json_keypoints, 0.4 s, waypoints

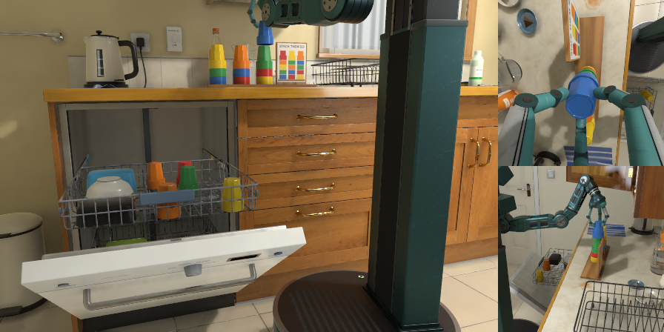R 211 -545 1157, -5 -13 -99, 38 92 -14, 44, tips 0 -30 152, 27 15 152, -25 15 152. Base. Camera 440 983 890, -10 -98 -19, -99 11 -1
{"arm": {"points": [217.1, -529.6, 1275.4, 198.6, -574.3, 1161.1, 222.6, -516.0, 1152.1], "thumb": [0.0, -30.2, 151.7], "index": [26.8, 15.5, 152.0], "middle": [-25.4, 14.7, 152.1]}, "base": [0.0, 0.0, 0.000]}

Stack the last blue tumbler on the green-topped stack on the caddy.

{"arm": {"points": [220.1, -528.9, 1230.9, 204.3, -566.8, 1115.5, 222.7, -522.1, 1108.6], "thumb": [0.0, -20.7, 148.4], "index": [13.8, 6.5, 147.0], "middle": [-11.9, 6.5, 146.7]}, "base": [0.0, 0.0, -0.001]}
